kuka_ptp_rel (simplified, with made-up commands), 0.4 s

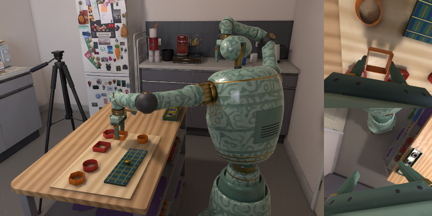R joints 151 34 -91 101 -95 135 -157, 387 -140 394, 0 0 -100, 0 100 0, 110. L joints 80 105 -78 102 121 -93 73, 340 596 63, 1 1 -100, -74 67 0, 60. Torso joints 224. Base. Camera -877 953 695, 83 -42 -36, -46 -89 -2

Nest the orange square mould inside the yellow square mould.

R: PTP_REL {A1 -0.01, A2 0.01, A3 0.04, A4 0.06, A5 0.02, A6 -0.02, A7 0.08}
L: PTP_REL {A1 -2.26, A2 -5.39, A3 7.62, A4 8.09, A5 1.10, A6 -6.62, A7 16.62}
L: GRIP(55.8)
